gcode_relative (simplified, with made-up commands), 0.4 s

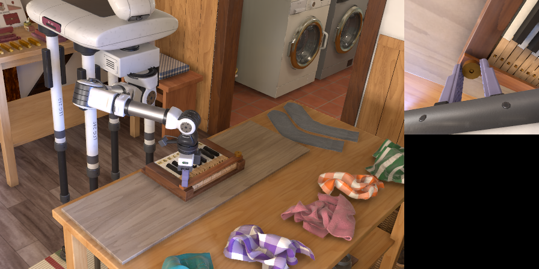R 681 -162 83, 0 0 -100, -65 76 0, 27. Base. Camera 1625 -1131 1043, -58 64 -50, 71 70 7

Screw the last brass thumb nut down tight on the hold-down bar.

G91 G1 X0.0 Y0.0 Z0.0 A0.0 B0.0 C0.0 S41.5
